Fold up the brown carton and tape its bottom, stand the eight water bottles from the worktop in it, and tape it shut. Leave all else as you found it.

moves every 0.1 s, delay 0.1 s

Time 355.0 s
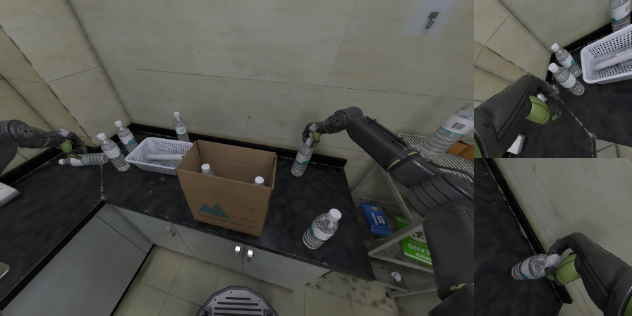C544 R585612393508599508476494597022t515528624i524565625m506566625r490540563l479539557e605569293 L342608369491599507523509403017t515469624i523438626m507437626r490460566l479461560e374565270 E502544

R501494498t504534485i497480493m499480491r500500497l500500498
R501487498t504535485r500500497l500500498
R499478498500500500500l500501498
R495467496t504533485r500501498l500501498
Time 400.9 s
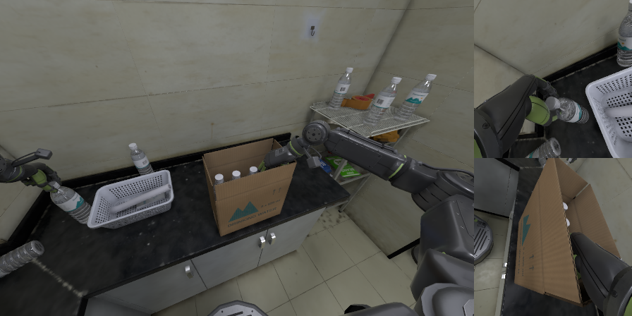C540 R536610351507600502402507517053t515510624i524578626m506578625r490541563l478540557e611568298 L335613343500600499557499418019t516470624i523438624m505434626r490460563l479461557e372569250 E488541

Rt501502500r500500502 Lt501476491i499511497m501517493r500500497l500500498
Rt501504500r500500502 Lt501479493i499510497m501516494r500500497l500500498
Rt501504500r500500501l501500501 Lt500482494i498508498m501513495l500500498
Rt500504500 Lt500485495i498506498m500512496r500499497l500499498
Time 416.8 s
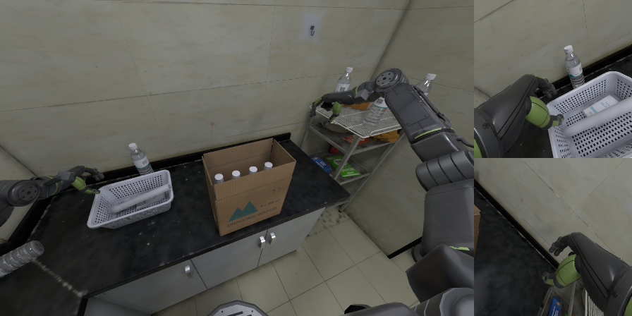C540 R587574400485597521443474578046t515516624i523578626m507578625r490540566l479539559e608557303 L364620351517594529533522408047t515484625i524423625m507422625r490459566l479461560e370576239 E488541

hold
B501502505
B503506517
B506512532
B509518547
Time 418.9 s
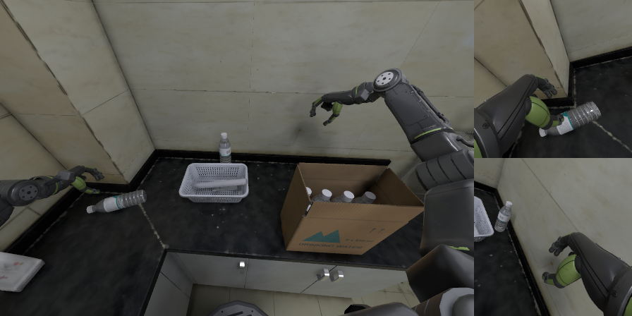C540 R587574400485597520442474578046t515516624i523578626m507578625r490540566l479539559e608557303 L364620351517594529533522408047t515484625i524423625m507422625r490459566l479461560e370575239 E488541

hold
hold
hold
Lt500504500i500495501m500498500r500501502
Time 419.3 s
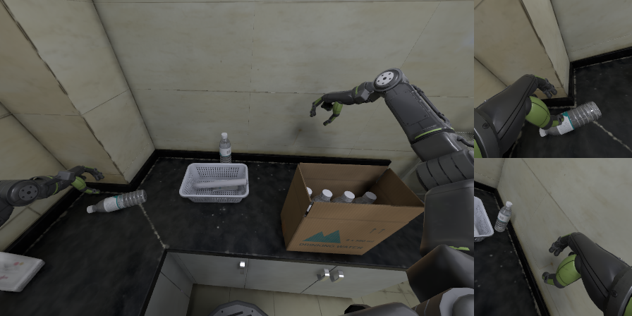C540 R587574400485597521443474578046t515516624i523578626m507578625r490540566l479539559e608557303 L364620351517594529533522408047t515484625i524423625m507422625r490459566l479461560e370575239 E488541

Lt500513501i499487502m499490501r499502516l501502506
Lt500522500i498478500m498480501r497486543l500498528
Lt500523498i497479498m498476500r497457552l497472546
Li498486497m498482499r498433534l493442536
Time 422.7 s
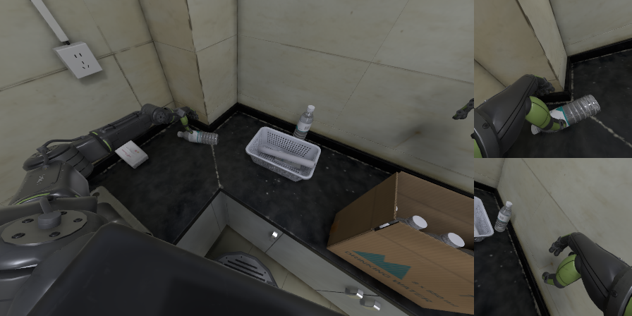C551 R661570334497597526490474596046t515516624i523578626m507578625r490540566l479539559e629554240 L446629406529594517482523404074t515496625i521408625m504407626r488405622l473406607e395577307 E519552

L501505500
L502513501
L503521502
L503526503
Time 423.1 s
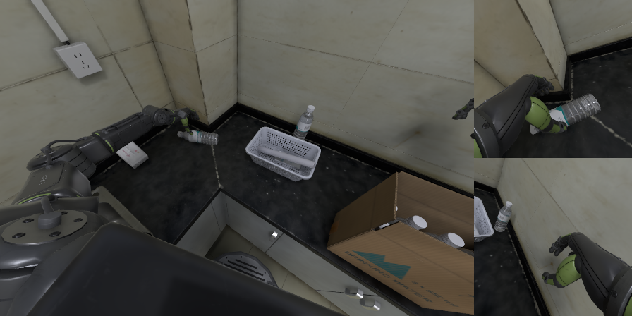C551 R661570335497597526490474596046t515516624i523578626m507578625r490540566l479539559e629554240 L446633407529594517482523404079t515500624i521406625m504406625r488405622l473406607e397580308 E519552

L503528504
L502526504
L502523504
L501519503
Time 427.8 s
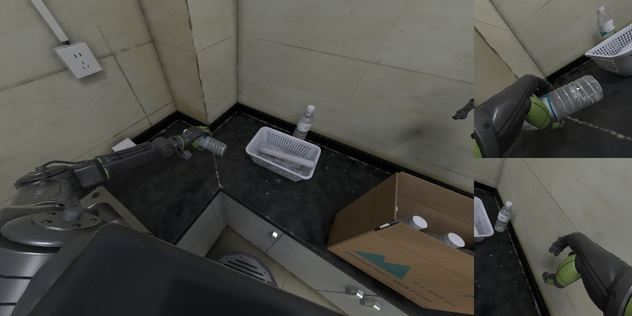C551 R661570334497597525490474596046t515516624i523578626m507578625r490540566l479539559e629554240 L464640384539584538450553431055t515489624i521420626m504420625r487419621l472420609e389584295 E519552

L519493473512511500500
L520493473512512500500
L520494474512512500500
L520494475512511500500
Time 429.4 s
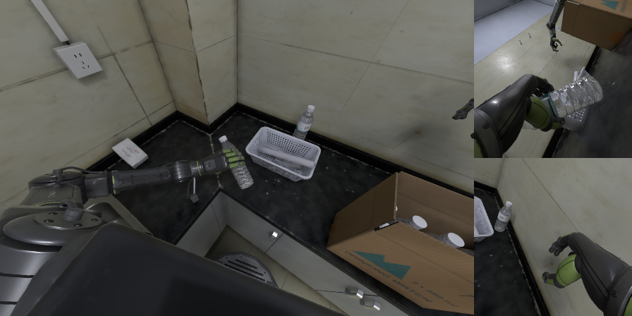C551 R661570335497597526490474596046t515516624i523578626m507578625r490540566l479539559e629554240 L501632345570551549432570524055t515489624i521420626m504420625r488419621l472419609e393589297 E519552

L522494481511511500500
L522495481511511500500
L521495480512512500500
L521495481512512500500
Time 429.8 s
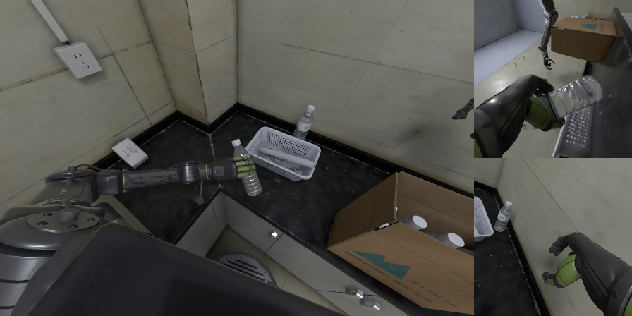C551 R661570335497597526490474596046t515516624i523578626m507578625r490540566l479539559e629554240 L511630337578544544438564546055t515489624i521420626m504420625r488419621l472419609e398591301 E519552

L521494481511512500500
L521494481511511500500
L522494481512511500500
L522495481512512500500
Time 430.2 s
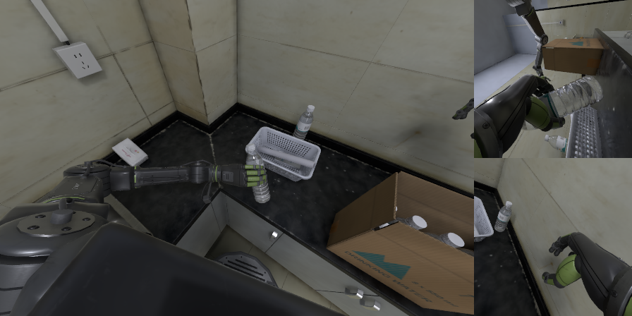C551 R661570335497597526490474596046t515516624i523578626m507578625r490540566l479539559e629554240 L521628328585536537448554567055t515489624i521420626m504420625r488420621l472419609e405592306 E519552

L521496482512512500500
L521497481512512500500
L522498482511511500500e522497517
L522498483511511500500
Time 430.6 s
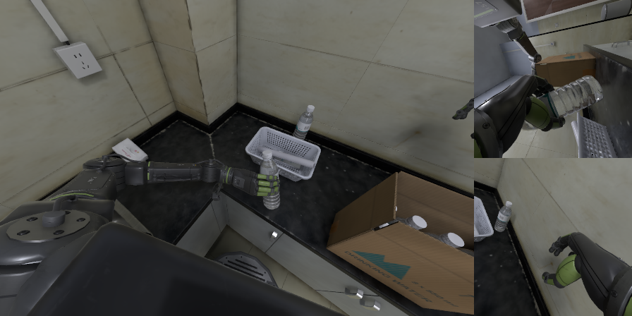C551 R661570335497597526490474596046t515516624i523578626m507578625r490540566l479539559e629554240 L532627320591531527462540583055t516489624i521420626m504420625r488420621l472419609e413592313 E519552

L522498483512511501500
L522498482512511501500
L522499482512512500500
L522499483511512500500
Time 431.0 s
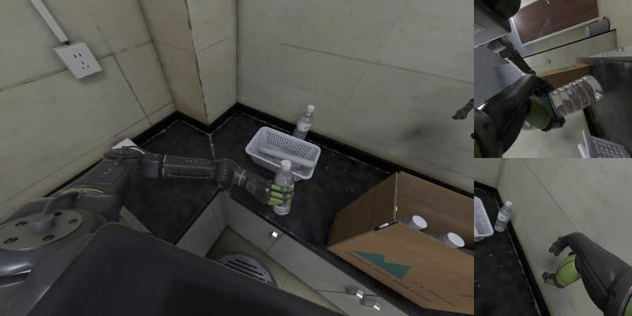C551 R661570334497597526490474596046t515516624i523578626m507578625r490540566l479539559e629554240 L542627312595527517477524594055t516489624i521420626m504420625r488420621l472419609e424590319 E519552

L522498483511511500500
L521499483511511500500t498474495i499511498r501502500l500502500
L519500484511510500500
L515503488508508501500
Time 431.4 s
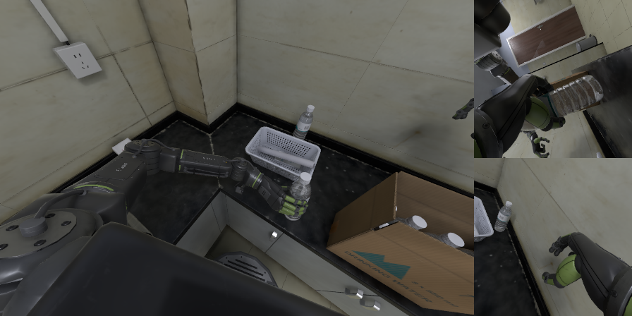C551 R660570334497597526490474596046t515516624i523578626m507578625r490540566l479539559e629554240 L552628305597525504494507600055t516489624i521419625m504419625r488419621l472419609e436588324 E519552

L509508492505505501500
L504510496503503500500
L500509498
L499505499
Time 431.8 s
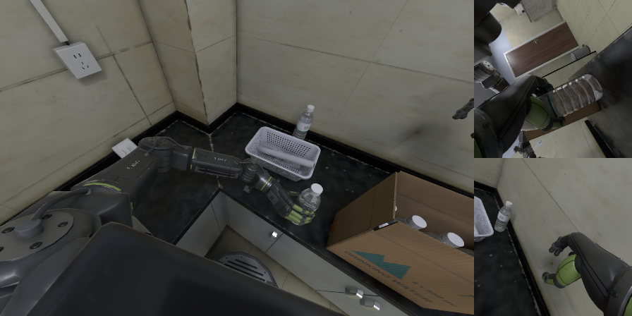C551 R660570335497597526490474596046t515516624i523578626m507578625r490540566l479539559e629554240 L556632302597526499501500600055t517488624i521419625m504419625r488419621l472419609e442589324 E519552

Lt496476496l501503500
hold
hold
hold
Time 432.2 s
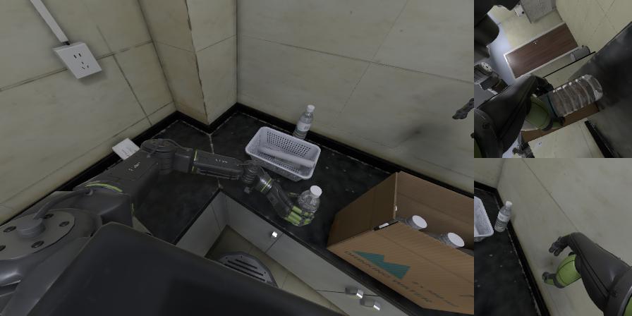C551 R660570334497597526490474596046t515516624i523578626m507578625r490540566l479539559e629554240 L556633302597526499501500600055t517488624i521419625m504419625r488419621l473420609e442590324 E519552

hold
L497497500
hold
hold
hold
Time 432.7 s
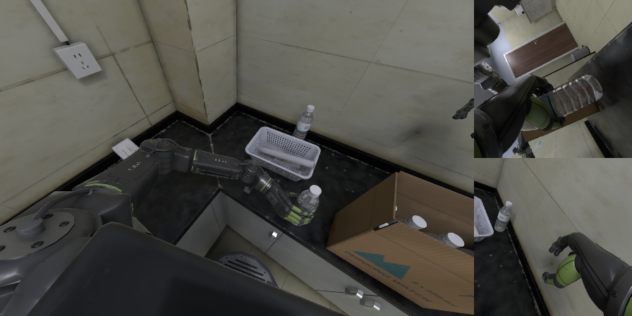C551 R660570335497597526490474596046t515516624i523578626m507578625r490540566l479539559e629554240 L556633302597526499501500600055t517488624i521419625m504419625r488419621l473420609e441590324 E519552

L499499499t495475496
L499501499
L499503499
L498503499
L498503499
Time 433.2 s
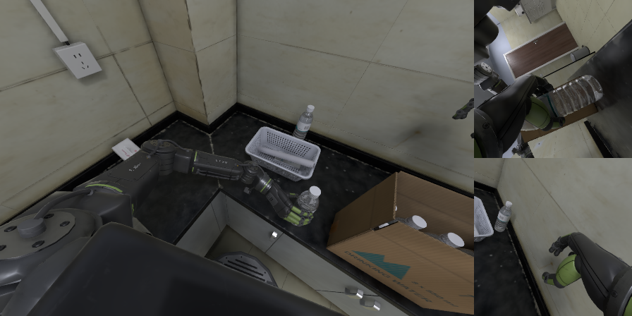C551 R660570335497597526490474596046t515516624i523578626m507578625r490540566l479539559e629554240 L556635302597526499501500600055t516488624i521419625m504419625r488419621l473420609e442591323 E519552

L498503500
L499503500
L499502499
L499502499
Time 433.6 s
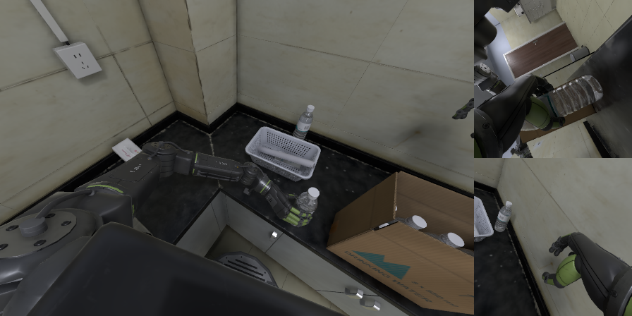C551 R660570335497597526490474596046t515516624i523578626m507578625r490540566l479539559e629554240 L556637302597526499501500600055t516488624i521419625m504419625r488419621l473420609e442592322 E519552

L499503499
L499503499
L498498500
hold
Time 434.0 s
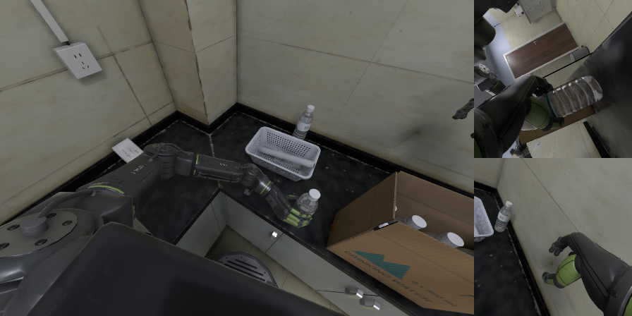C551 R660570335497597526490474596046t515516624i523578626m507578625r490540566l479539559e629554240 L556638302597526499501500600055t514489624i521419625m504419625r488419621l472419609e443592322 E519552

hold
hold
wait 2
Lt498479497i500510499m500505500
L499499499t499491499i500504500m500502500r500501500l500501500
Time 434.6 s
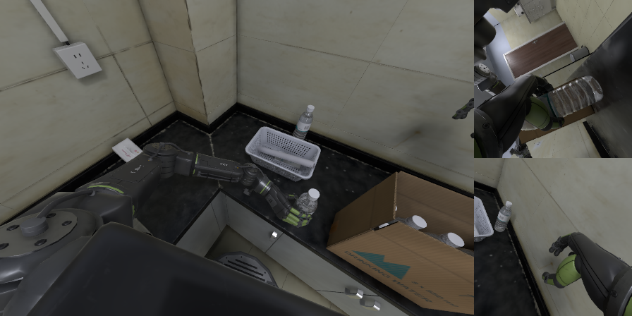C551 R660570335497597526490474596046t515516624i523578626m507578625r490540566l479539559e629554240 L556638302597526499501500600055t514489624i521419625m504419625r488419621l472419609e442592322 E519552

Lt500501500i500499500m500499500r500499500l500499500
Lt500502500i500497500m500497500r500497500l500497500
Lt499504500i500495500m500495500r500495500l500495500
Lt500513500i500486500m500487500r500487500l500485497
Lt500514500i500486500m500486500r500486500l500485496
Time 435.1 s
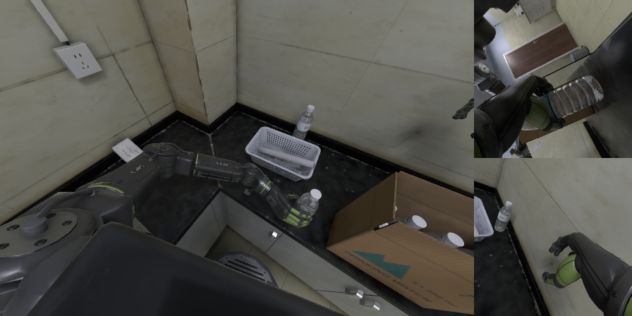C551 R660570335497597526490474596046t515516624i523578626m507578625r490540566l479539559e629554240 L556637302597526499501500600064t514493625i521414625m504414625r488414622l472414609e443592322 E519552

Lt501509500r499490500l500491497
hold
hold
Lt500499500
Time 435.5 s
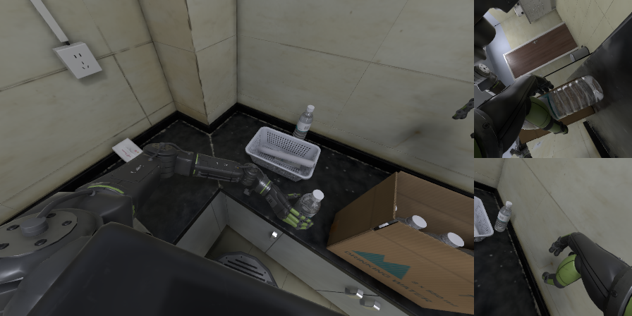C551 R660570335497597526490474596046t515516624i523578626m507578625r490540566l479539559e629554240 L556638302597526499501500600089t515505625i521402625m504402625r488402622l472402605e443592322 E519552

hold
hold
hold
L499500499
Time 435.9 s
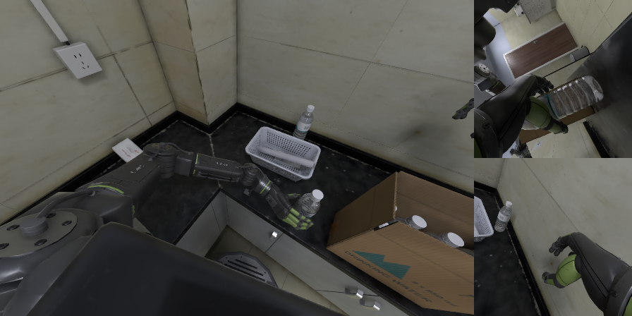C551 R660570335497597526490474596046t515516624i523578626m507578625r490540566l479539559e629554240 L556638302597526499501500600088t515504625i521402625m504402625r487402622l472402605e443592322 E519552

hold
hold
hold
hold
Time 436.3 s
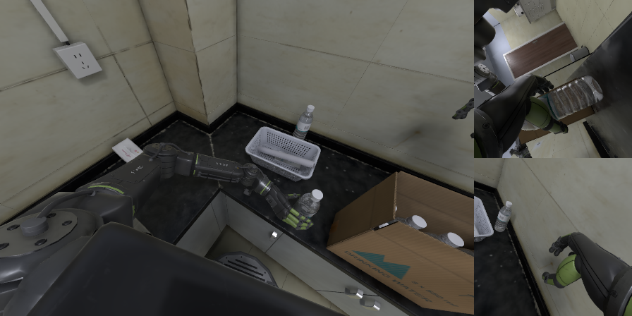C551 R660570335497597526490474596046t515516624i523578626m507578625r490540566l479539559e629554240 L556638302597526499501500600088t515504625i521402625m504402625r487402622l472402605e443593322 E519552

L498499500
L497499500
L494499500
L491498499
L485497500
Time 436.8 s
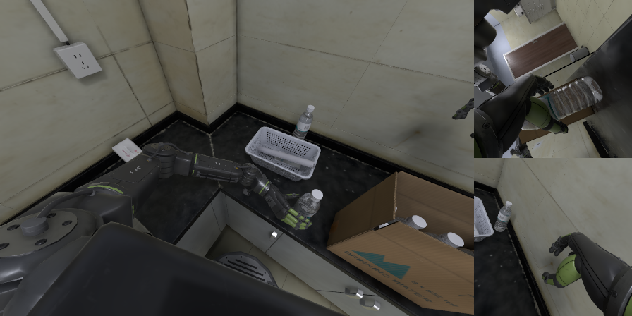C551 R660570335497597526490474596046t515516624i523578626m507578625r490540566l479539559e629554240 L554638302597526499501500600088t515504625i521402625m504402625r487402622l472402605e441592322 E519552

L480496500
L475495500
L472493499
L472491499
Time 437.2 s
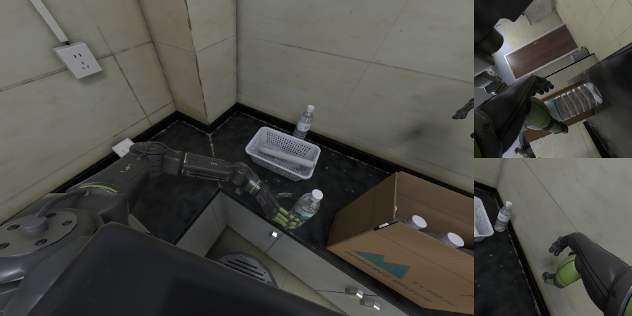C551 R660570335497597526490474596046t515516624i523578626m507578625r490540566l479539559e629554240 L544636302597526499501500600088t515504625i521402625m504402625r487402622l472402605e431590322 E519552

L473490499
L478492500
L485495500
L492497500
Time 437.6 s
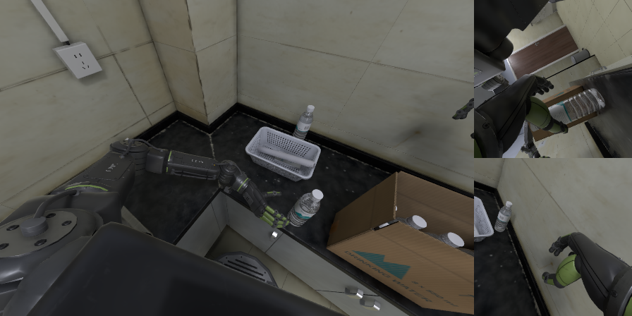C551 R661570335497597526490474596046t515516624i523578626m507578625r490540566l479539559e629554240 L535633302597526499501500600088t515504625i521402625m504402625r487402622l472402605e423587321 E519552

hold
hold
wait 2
L497498499500497500500t500492500i500510500m500509500r500509500l500516504
L496496500499494501500t500489500i500512500m500512500r500512500
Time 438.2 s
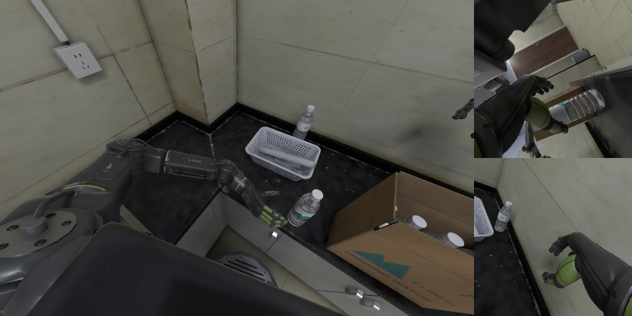C551 R661570335497597526490474596046t515516624i523578626m507578625r490540566l479539559e629554240 L535633302597526500500500600087t515504625i521402625m504402625r487402622l472402606e421587320 E519552

L494494501498489501500t500490500i500512500m500512500r500512500
L492492501498485502500t500491500i500512500m500512500r500512500l500505500
L490491501498483502500t500490500i500505500m500505500r500505500
L490491501498483502500i500505500m500505500r500505500
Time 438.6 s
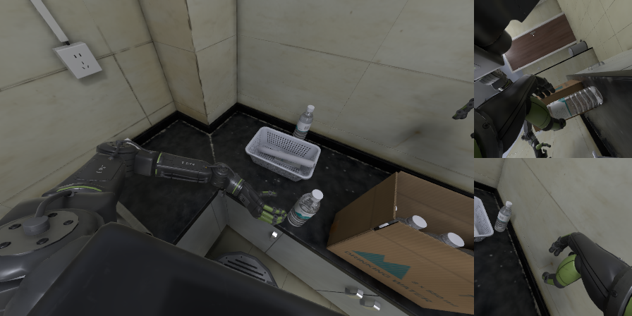C551 R661570335497597526490474596046t515516624i523578626m507578625r490540566l479539559e629554240 L532630304594529516482502598057t515490625i521420625m504419626r487419622l472419609e413585317 E519552

L491491501498482502500t500497500i500504500
L491490502497482502500t501484497i500512498m500508498
L491490502497482502500t500493499i500504500m500503500
L491491502498482502500t499503500i500496500m500499500
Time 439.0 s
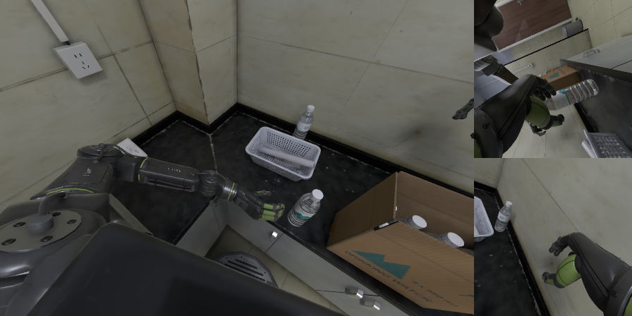C551 R661570335497597526490474596046t515516624i523578626m507578625r490540566l479539559e629554240 L528627306586533540456505590036t516477624i521428624m504425624r488421622l472420609e406585313 E519552

L492491502498482502500
L492490502497482502500
L491490502497482502500t500502500
L491490503498482503500
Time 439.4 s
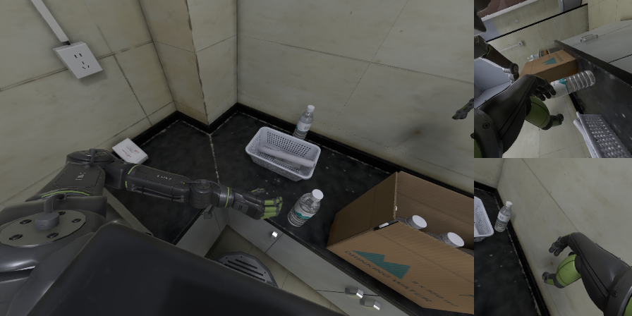C551 R661570335497597526490474596046t515516624i523578626m507578625r490540566l479539559e629554240 L525623308571538560434506575047t515484624i521422625m504422625r488422622l472420609e403587309 E519552

L492490503497483503500
L491490503496485503500
L488488504493489505500
L486486504490493507500
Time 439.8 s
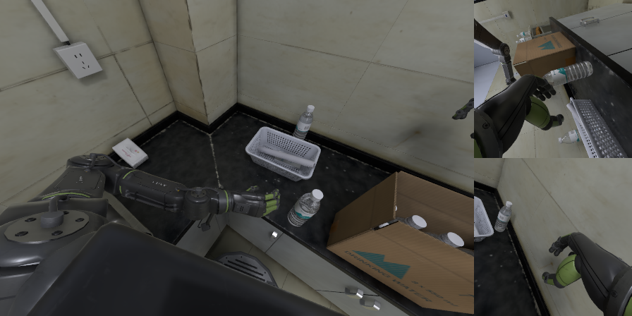C551 R661570335497597526490474596046t515516624i523578626m507578625r490540566l479539559e629554240 L520620310553545572418506557047t515484624i521422625m504422625r488422622l472420609e403587309 E519552

L486486505488496508500
L491491503492499505500
hold
hold
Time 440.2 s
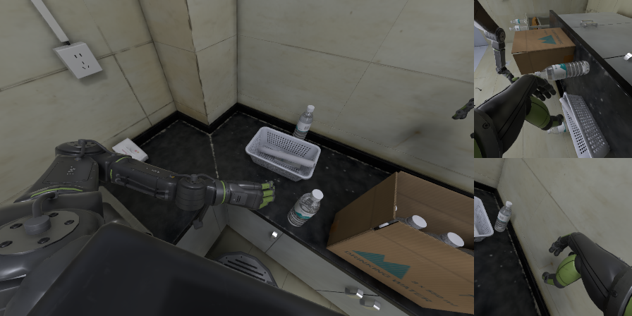C551 R661570335497597526490474596046t515516624i523578626m507578625r490540566l479539559e629554240 L516616311545559567415505552047t515484624i521422625m504422625r488422622l472420609e402579313 E519552

hold
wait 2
L499500500
hold
hold
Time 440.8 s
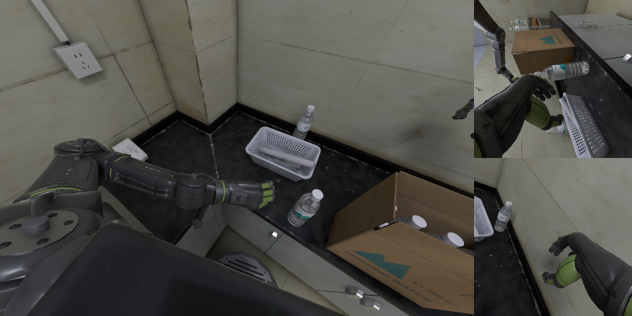C551 R661570335497597526490474596046t515516624i523578626m507578625r490540566l479539559e629554240 L516616311545559567415506552047t515484624i521422625m504422625r488422622l472420609e402579313 E519552

L499499499
hold
L499499499499500500500
L498496502498500501500
L497493506495500503500
L495488510492500505500
L493484514489500507500
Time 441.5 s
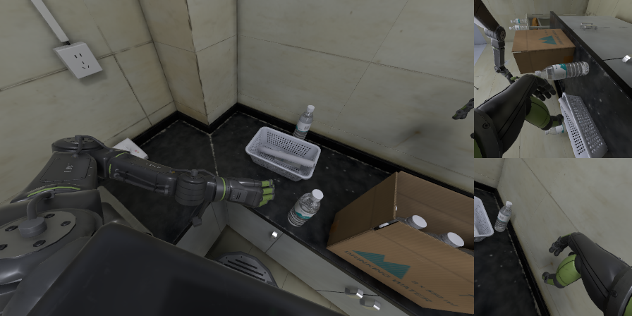C551 R661570335497597526490474596046t515516624i523578626m507578625r490540566l479539559e629554240 L516614313543564564415506552047t515484624i521422625m504422625r488422622l472420609e402573316 E519552

L492481517487500508500
L492480518485500508500
L492480517485500508500
L490481514485499508500
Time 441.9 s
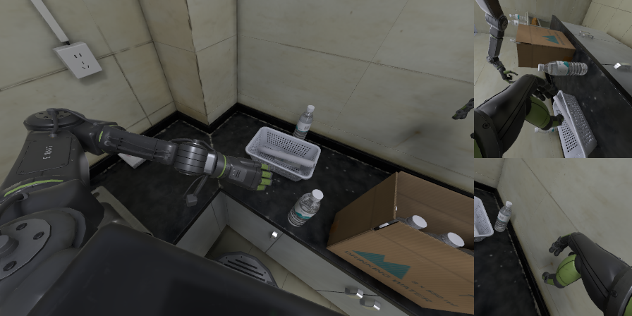C551 R661570335497597526490474596046t515516624i523578626m507578625r490540566l479539559e629554240 L512607320535579550414506551048t515484624i521422625m504422625r488422622l472420609e402554319 E519552

L487483508485499508500
L483485502485499509500
L481487497485500509500
L479489493485500508500
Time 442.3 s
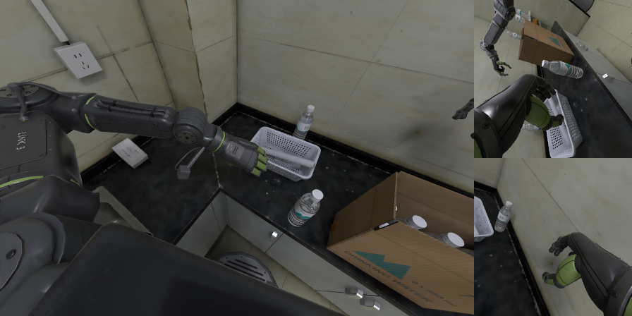C551 R661570335497597526490474596046t515516624i523578626m507578625r490540566l479539559e629554240 L506600323524592532413506548048t515484624i521422625m504422625r488422622l472420609e400545317 E519552

L479489492485500508500
L478489492485500508500
L480490492486500508500
L481491493487500508500
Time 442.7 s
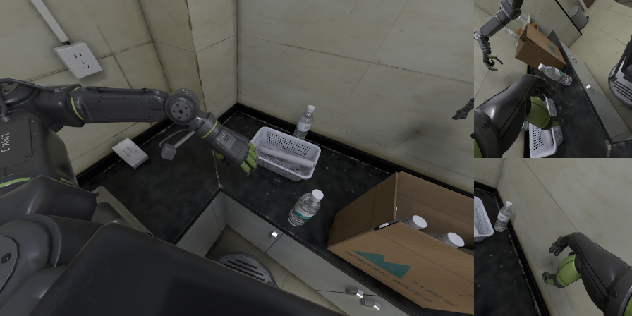C551 R661570335497597526490474596046t515516624i523578626m507578625r490540566l479539559e629554240 L497596319513599511412506548048t515484624i521422625m504422625r488422622l472420609e397545315 E519552

L485493495490500506500
L490495496493500504500
L495497498
hold
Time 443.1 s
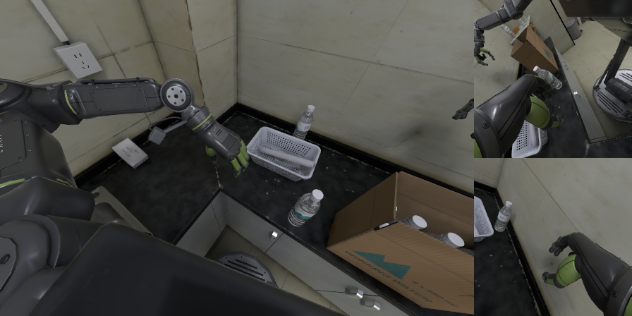C551 R661570335497597526490474596046t515516624i523578626m507578625r490540566l479539559e629554240 L492594317505600497412505547048t515484624i521422625m504422625r488422622l472420609e397544314 E519552

hold
R499497499
R499496500 L499500499
R499494500
R499493500
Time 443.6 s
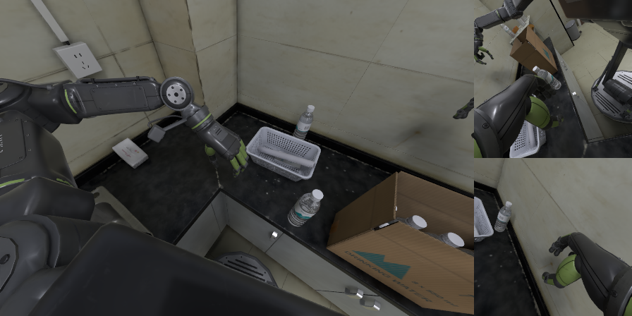C551 R661570335497597526490474596046t515516624i523578626m507578625r490540566l479539559e629553241 L492594317504600497412505547048t515484624i521422625m504422625r488422622l472420609e397544314 E519552

R500493500
R500495500
R499497500
hold
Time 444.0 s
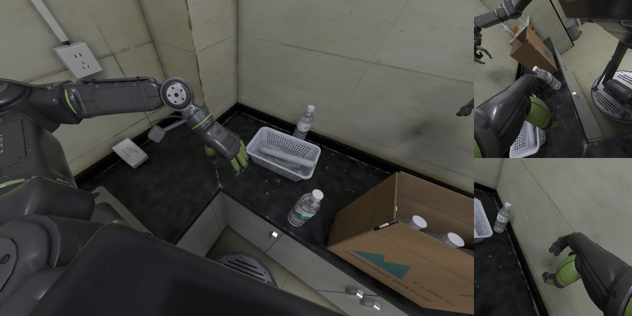C551 R661568335497597526490474596046t515516624i523578626m507578625r490540566l479539559e629552242 L492594317504600497412505547048t515484624i521422625m504422625r488422622l472420609e397544314 E519552

hold
hold
hold
R498499500
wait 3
